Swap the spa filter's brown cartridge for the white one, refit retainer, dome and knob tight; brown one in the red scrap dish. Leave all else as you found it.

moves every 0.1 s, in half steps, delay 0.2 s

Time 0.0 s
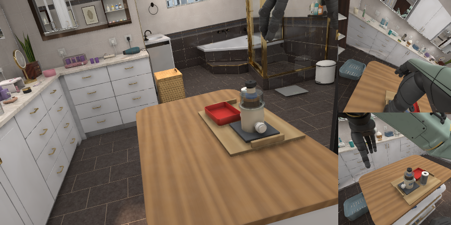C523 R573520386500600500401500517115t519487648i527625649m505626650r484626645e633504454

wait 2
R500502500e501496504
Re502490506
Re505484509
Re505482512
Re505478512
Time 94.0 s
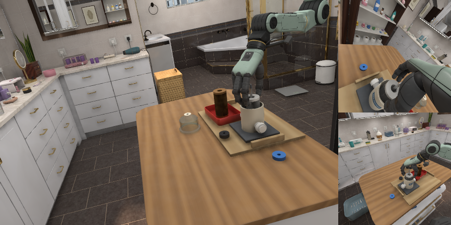C523 R564582451500600500421500439068t519512649i531600650m508600650r487548580e655529523

R499454499
R500438500
R500436500
R500446497
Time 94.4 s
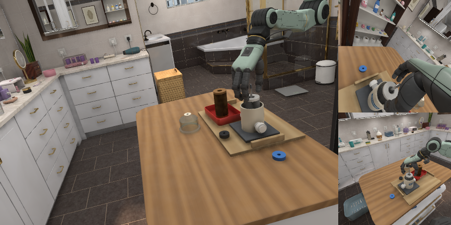C523 R564574451500600500421500439069t519512649i531600650m508600650r487549580e654529522

R502472487
R503500473t500502500i500498500m500498500
R507530454t500505500i500495500m500495500
R508550437t500505500m500495500
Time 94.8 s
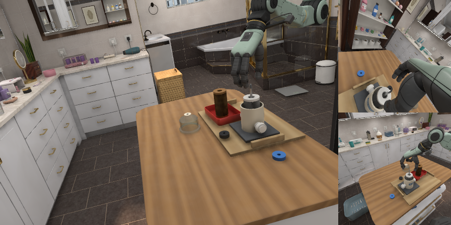C523 R564565449500600500421500439069t519512649i531600650m508600650r487549580e652528520

R511562426t500505500i500495500m500495500
R512568423t500504500i500495500m500495500
R512574423t500504500
R510576424t500501500i500499500m500499500
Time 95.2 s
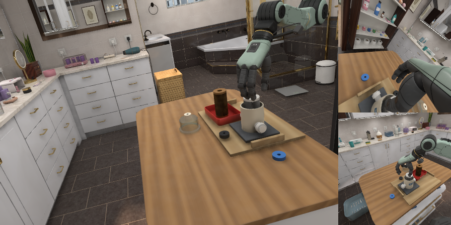C523 R566577435501600501421501439058t519518649i531594650m508594650r487549580e649527514

R510578427t500505499i500497499m500497499r500500498
R511580431t500501500i500499500m500499500r500499500
R511578440t500503500i500498500m500497500r500500499
R509572450t500499500i500501500m500501500r500500501
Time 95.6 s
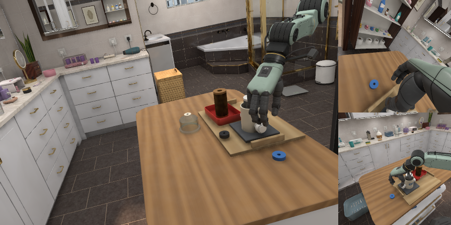C523 R568593419501600501421501439050t520522648i531590649m508591650r487549579e644524504

R505558466i500501500
R504542483t500499500
R503524495
hold
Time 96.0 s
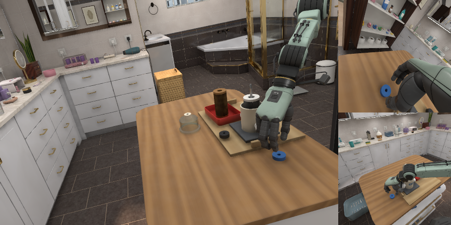C523 R570608409501600501421501439050t519522648i531591650m508591650r487548579e639520495

hold
hold
R497504500
R497508500
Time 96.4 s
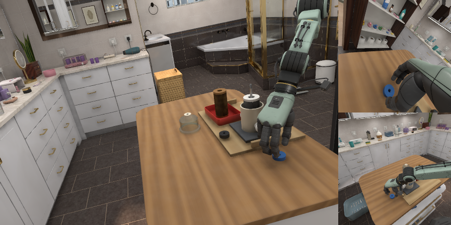C523 R570610409500600500421500439051t519521648i531591650m508591650r487548580e639520495

R499510499
R500510500
R500510500
R500510500
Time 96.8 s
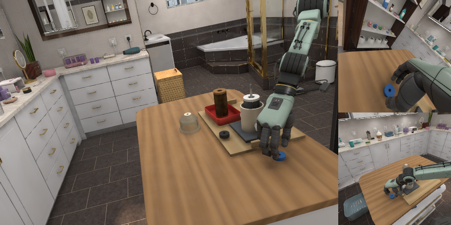C523 R570611409500600500421500439051t519521648i531591650m508591650r487548580e638519494

R500510500
R500510500
R500510500
R500510500
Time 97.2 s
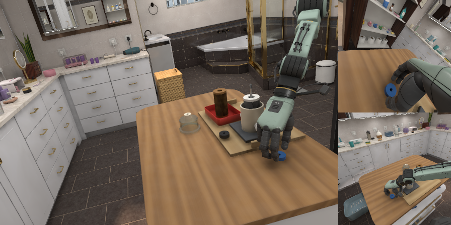C523 R570614409500600500421500439051t519521648i531591650m508591650r487548580e637518492

hold
R500502500
hold
hold
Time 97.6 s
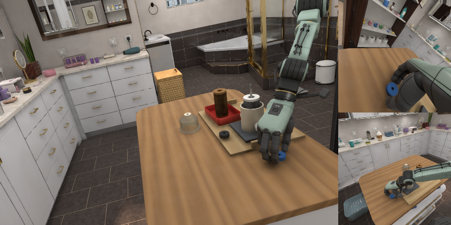C523 R570616408500600500421500439051t519521648i531591650m508591650r487548580e636518491

Rt500501500i500499500m500499500
Rt500504500i500496500m500496500
Rt500508500i500493500m500492500
Rt500510500i500490500m500490500
Rt500500501i499500500m499500500
Rt500504500i500498500m500499500r500500499
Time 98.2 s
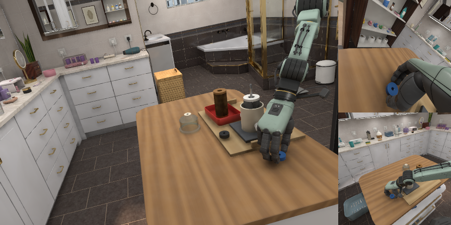C523 R570616408500600500421500439037t520528648i531584650m508584650r487548580e636518491

Rt501507498i499498499m500498499r500500496
Rt501511498i500494499m500494499
Rr500500496
R500490500i500494499m500495499r500500497
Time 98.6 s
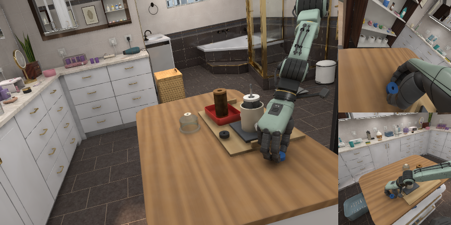C523 R570616408500600500421500439033t520531648i531583650m508583649r487548576e636518491

R500478500r500500497
R501460501i499494499r500500497
R500440506t500509498r500501497
R498424510
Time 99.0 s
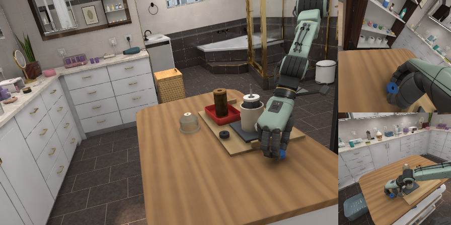C523 R570611409500600500421500439032t520531649i531582650m508582650r487548573e638519494

R498416518r500501497
R497410530
R495406539
R491408550t501509498r500501498
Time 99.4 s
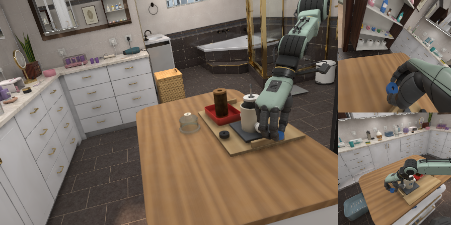C523 R569593412500600500421500439032t519531649i531582650m508582650r487550569e643523502

R491412559
R489420569
R489426574
R487434581
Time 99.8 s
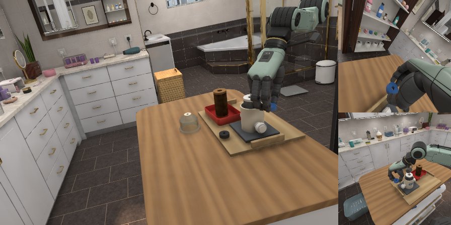C523 R568573425500600499421499439032t519531649i531582650m508582650r487551567e647526510

R486444590
R486462587
R487484576
R491504556
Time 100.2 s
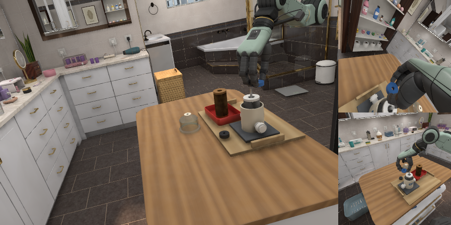C523 R565561443500600499421499439032t519531648i531582650m508582650r487551567e650528518

R494518529
R498520510
hold
R500502500
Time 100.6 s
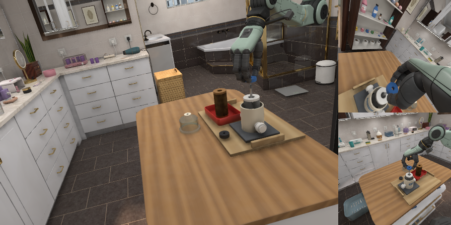C523 R564563451500600500421500439032t519531648i531582650m508582650r487551567e653528521

hold
hold
R500502500
R499506501
R499510501
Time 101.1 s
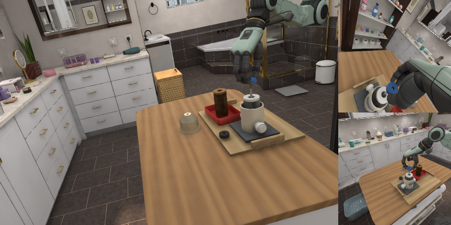C523 R564564451500600500421500439032t519531648i531582650m508582650r487551567e653528521

R500510500
R501510501
R501510501
R500510500
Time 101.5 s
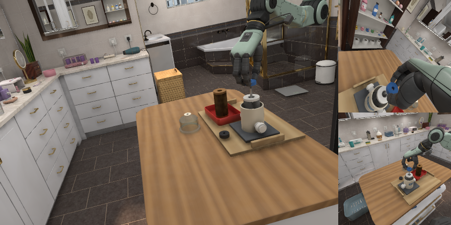C523 R564566451500600500421500439032t519531648i531582650m508582650r487551567e653528521

R500512500
R500512500
R500510500
R500510500
